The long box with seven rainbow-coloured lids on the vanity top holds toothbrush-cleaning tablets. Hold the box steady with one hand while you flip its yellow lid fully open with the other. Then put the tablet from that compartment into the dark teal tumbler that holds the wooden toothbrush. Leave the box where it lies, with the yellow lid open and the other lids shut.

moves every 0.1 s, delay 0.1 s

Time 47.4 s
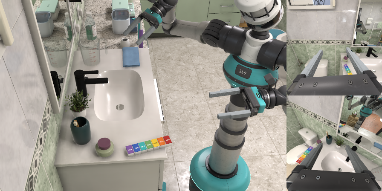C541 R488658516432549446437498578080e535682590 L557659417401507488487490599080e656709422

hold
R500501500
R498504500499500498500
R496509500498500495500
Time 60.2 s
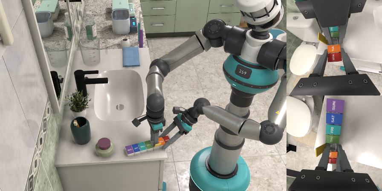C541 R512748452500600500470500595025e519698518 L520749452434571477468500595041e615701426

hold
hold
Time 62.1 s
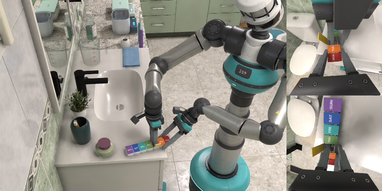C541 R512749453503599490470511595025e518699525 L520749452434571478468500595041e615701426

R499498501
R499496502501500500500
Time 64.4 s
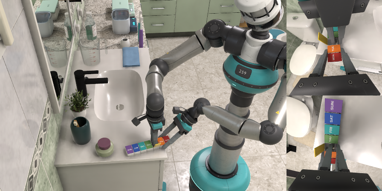C541 R512748453500600500470500596013e518697519 L520749452434571478468500595041e615701426

R500503500
hold
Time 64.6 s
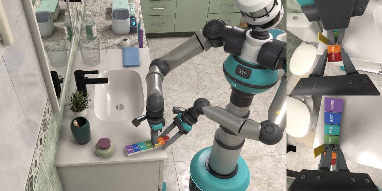C541 R512749453500600500470500596013e518698519 L520749452434571478468500595041e615701426

hold
R500500500500500500497
hold
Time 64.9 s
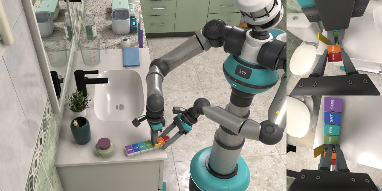C541 R512749453500600500470500596013e518698519 L520749452434571478468500595041e615701426

R499500500
R499500501
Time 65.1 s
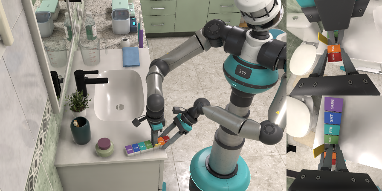C541 R512749453500600500470500596009e518698519 L520749452434571478468500595041e615701426

R498500502
R499500502
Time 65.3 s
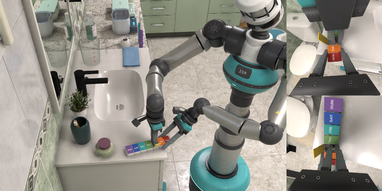C541 R512749453500600500470500596010e518698520 L520749452434571478468500595041e615701426

R499500502
R499497502
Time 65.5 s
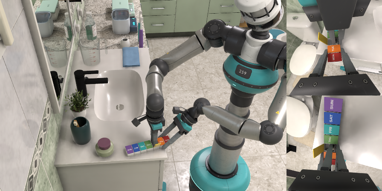C541 R512749453500600500470500595010e518698520 L520749452434571478468500595041e615701426

R499494502
R498492502
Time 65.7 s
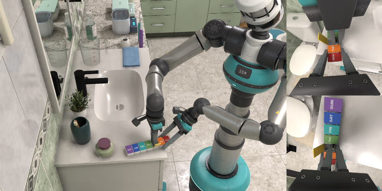C541 R512749454500600500470501595010e518698520 L520749453433571478468500595041e615701426

R499492501
R499494501
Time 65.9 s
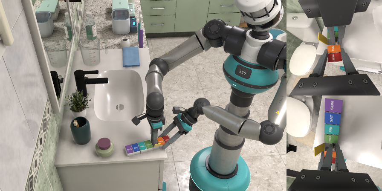C541 R512747454500600499470501596010e518697520 L520749453433571478468500595041e615701426

R499496501
hold
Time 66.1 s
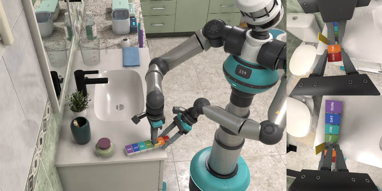C541 R512746454500600500470500596010e518697520 L520749453433571478468500595041e615701426

hold
R499501501501500500490
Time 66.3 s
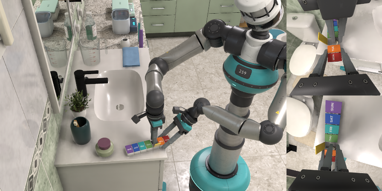C541 R512745454500600500470500596010e518696520 L520749453433571478468500595041e615701426

hold
R499501501
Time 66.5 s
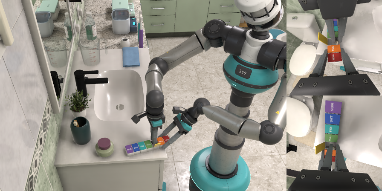C541 R512745454500600500470501596008e518696520 L520749453433571478468500595041e615701426

hold
hold
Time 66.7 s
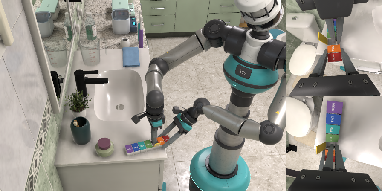C541 R512745454500600500470500596004e518696519 L520749453433571478469500595041e614701426

R499498501
R500495499
R500489499e497492498
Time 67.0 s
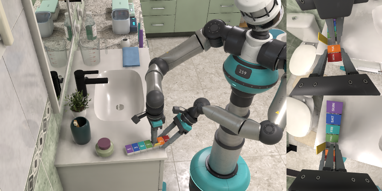C541 R512745453500600500470500596004e518696519 L520749453433571478469500595041e615701426

R500486498e494487499
R500490499
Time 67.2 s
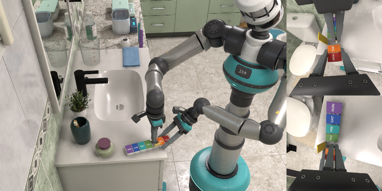C541 R512743453500600500470500596004e517695519 L520749453433571478468500595041e615701426

hold
hold
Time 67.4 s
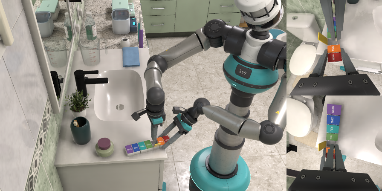C541 R512740453500600500470500596004e516693519 L520749453434571478468500595041e615701426

hold
R498488499e495488501 L502503499
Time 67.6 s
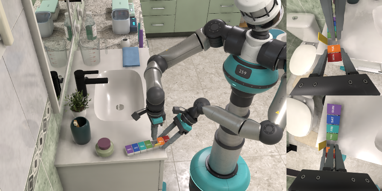C541 R512740453500600500470500596004e516693519 L520749453434571478468500595041e615701426

R494475500499500501500e490477503 L502502499500499498519
R480467503497500504500e489475507
